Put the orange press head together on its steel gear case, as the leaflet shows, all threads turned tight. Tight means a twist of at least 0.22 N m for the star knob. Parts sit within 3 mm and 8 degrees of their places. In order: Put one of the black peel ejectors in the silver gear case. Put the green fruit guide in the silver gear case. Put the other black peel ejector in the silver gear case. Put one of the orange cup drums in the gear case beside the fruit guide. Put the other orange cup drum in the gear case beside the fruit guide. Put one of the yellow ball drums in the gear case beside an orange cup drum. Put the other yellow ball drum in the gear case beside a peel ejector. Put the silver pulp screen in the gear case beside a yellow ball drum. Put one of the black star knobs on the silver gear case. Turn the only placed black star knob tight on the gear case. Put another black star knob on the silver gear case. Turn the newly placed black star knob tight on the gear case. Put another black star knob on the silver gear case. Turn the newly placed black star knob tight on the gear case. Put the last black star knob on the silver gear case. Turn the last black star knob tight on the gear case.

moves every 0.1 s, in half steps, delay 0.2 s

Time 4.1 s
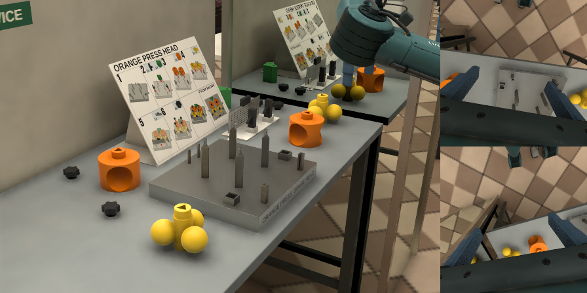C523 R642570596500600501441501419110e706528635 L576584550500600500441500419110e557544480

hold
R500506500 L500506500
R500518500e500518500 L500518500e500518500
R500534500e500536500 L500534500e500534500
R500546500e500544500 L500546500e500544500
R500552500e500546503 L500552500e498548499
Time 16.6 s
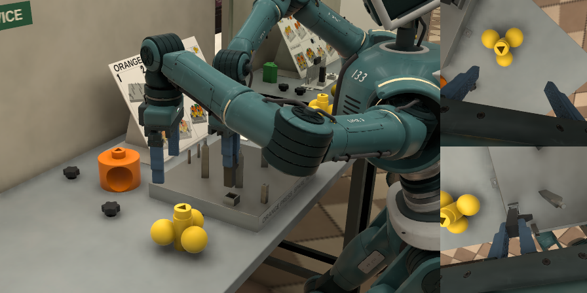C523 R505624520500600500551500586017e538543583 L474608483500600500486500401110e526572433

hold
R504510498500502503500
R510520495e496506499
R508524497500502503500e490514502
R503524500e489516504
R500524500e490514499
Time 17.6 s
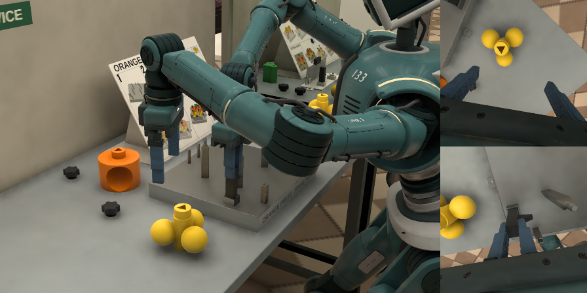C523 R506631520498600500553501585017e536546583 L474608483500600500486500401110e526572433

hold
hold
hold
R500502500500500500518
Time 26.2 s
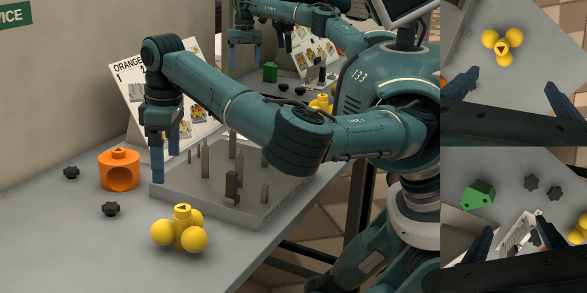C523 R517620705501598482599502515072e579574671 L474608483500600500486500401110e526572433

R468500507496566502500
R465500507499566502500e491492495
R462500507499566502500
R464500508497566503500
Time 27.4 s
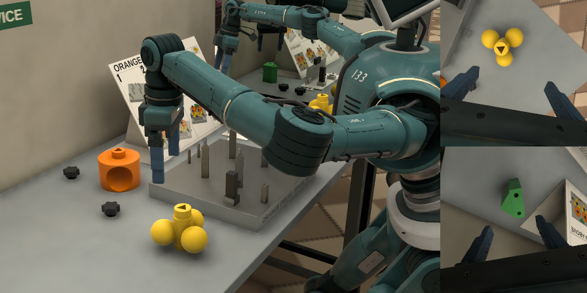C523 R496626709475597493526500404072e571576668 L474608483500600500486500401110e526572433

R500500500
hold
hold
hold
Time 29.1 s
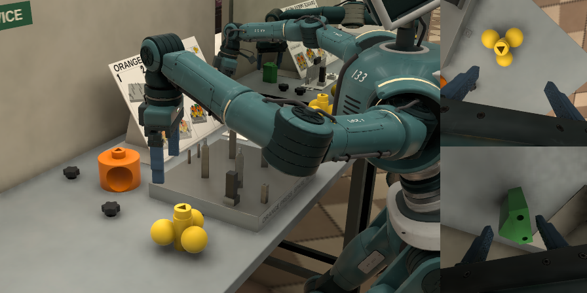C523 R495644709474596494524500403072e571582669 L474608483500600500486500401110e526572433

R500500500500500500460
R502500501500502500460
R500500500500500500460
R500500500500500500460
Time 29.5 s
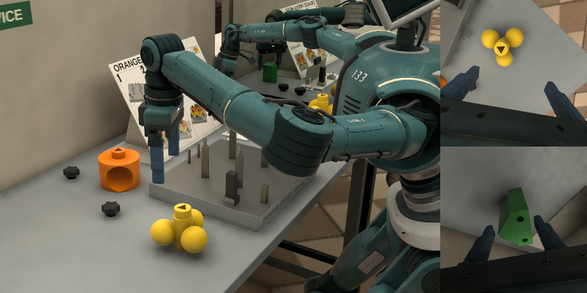C523 R495644708474596494524500403062e571582669 L474608483500600500486500401110e526572433

R500500500500500500460
R500500500500500500490
R500500500500500500490
R500500500500500500490
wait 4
R500472500
R500442500
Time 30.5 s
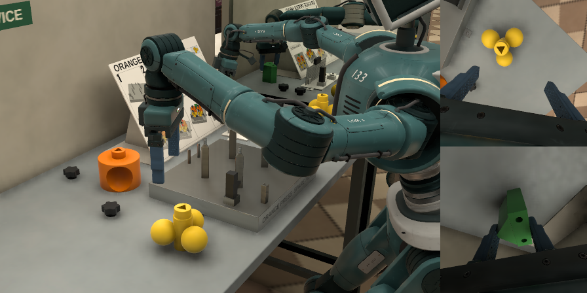C523 R495644709474596494524500403047e571582670 L474608483500600500486500401110e526572433

R501424496500498500500
R505422491500496500500
R514422481498486499500e521464500
R523426467498476499500
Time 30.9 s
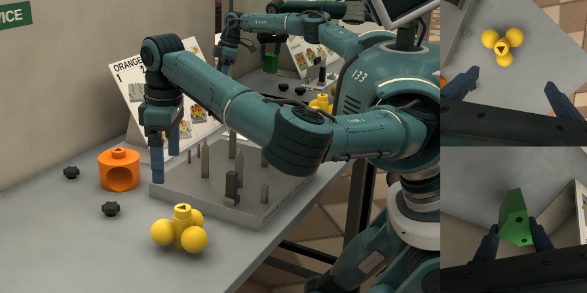C523 R495631708474596494525501403047e572579670 L474608483500600500486500401110e526572433

R536440449500464500500
R549460431499450502500
R559476419497442500500
R563490415498438499500
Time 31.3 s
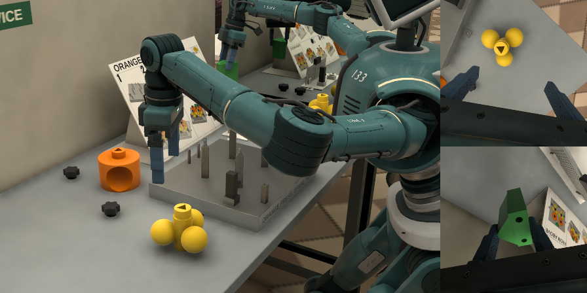C523 R502617699476597489545501411047e580573671 L474608483500600500486500401110e526572433

R565496413500436500500
R563498412497434500500
R557500412497434500500
R546500413498434499500
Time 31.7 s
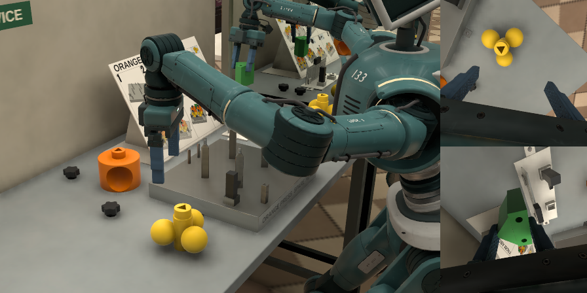C523 R516615681484597480581501441047e596578674 L474608483500600500486500401110e526572433

R535498414498432499500
R524498415497432500500
R511500417497434500500
R497500421500434500500e469470497
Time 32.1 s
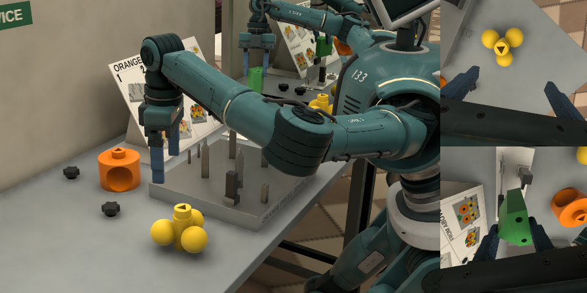C523 R525615662496597475599501487047e601582675 L474608483500600500486500401110e526572433

R486498422500432500500e451456492
R476498424499436502500e437458488
R465498427497436500500e426456481
R455498427500434500500e414456474
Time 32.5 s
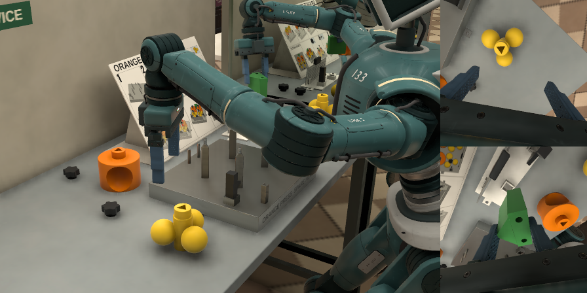C523 R524615645509597477593500537047e594576674 L474608483500600500486500401110e526572433

R451498428500436500500e410462467
R451500428499436502500e412470461
R452500430499434502500e413472454
R452498430499436502500e417480449
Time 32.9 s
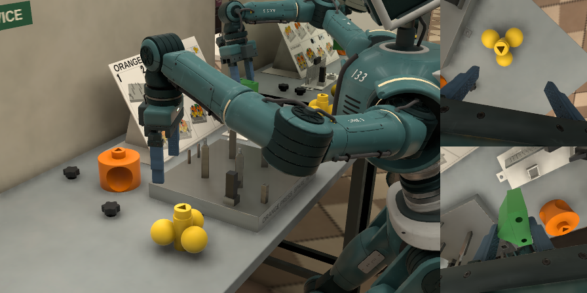C523 R514615626521597485558500581047e571565666 L474608483500600500486500401110e526572433

R455498429499436502500e419484443
R457498431500436500500e428486440
R460498431500436500500e433486437
R461498429499434502500e437492435
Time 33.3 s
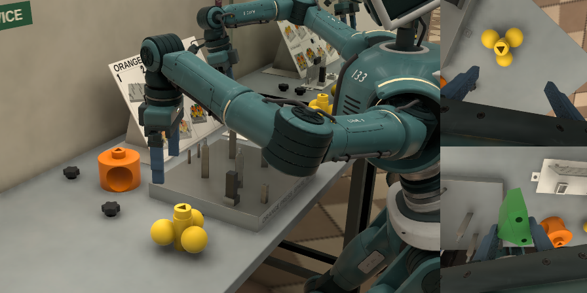C523 R505615613525597495518500598047e557562657 L474608483500600500486500401110e526572433

R462500428499434502500
R464500429500436503500
R464498429499436502500
R464498429500436500500
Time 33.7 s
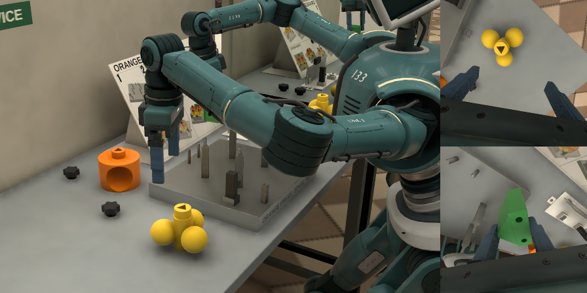C523 R496615596524597508468500595047e543560643 L474608483500600500486500401110e526572433

R464500429500436500500
R467502432499438502500
R474516448499454502500
R484528470500472500500
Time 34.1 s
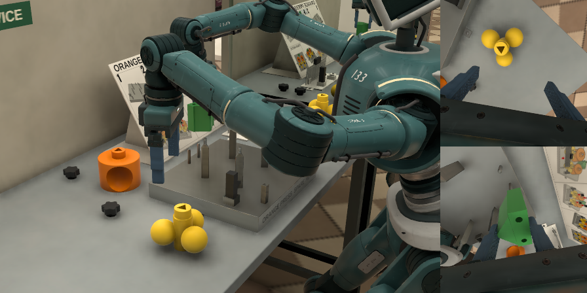C523 R488615580518597519427500568047e533561626 L474608483500600500486500401110e526572433

R491524487500486500500
R495512493499494502500
R500502497
hold
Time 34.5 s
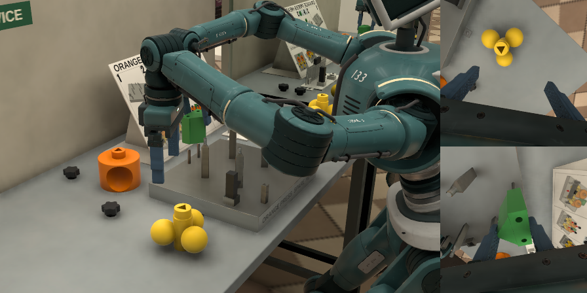C523 R485620574513597522415500552047e529564618 L474608483500600500486500401110e526572433

hold
R500512503502500501500
R500526503
R502532501502500501500
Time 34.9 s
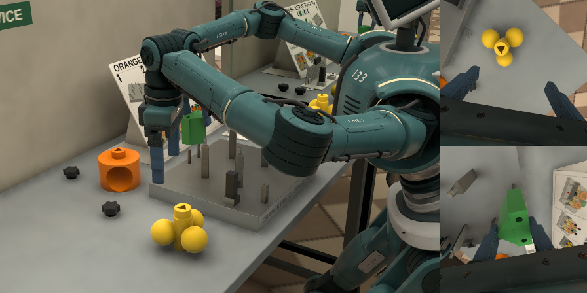C523 R485621574512597522415499552047e529564619 L474608483500600500486500401110e526572433

R502528501
R500518500
hold
R500500500
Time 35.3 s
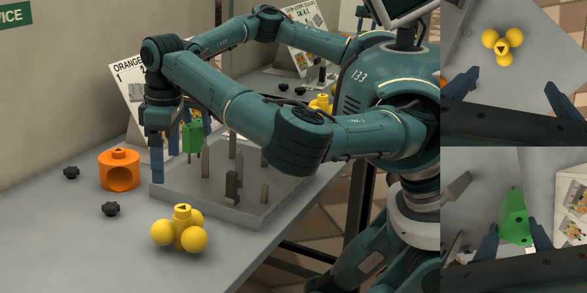C523 R485627574512597523415498552047e528566619 L474608483500600500486500401110e526572433

hold
R500502500
R500516500
R500534500
R500536500
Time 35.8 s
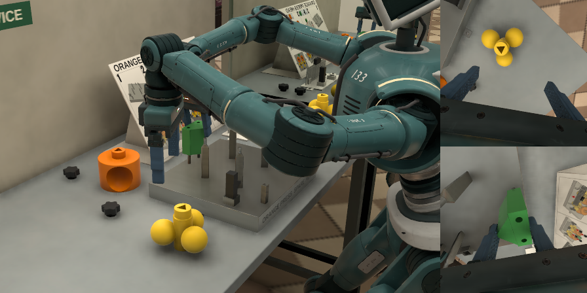C523 R485628574512597523415498552047e528567619 L474608483500600500486500401110e526572433

R500528500
R500516500
hold
R500502500
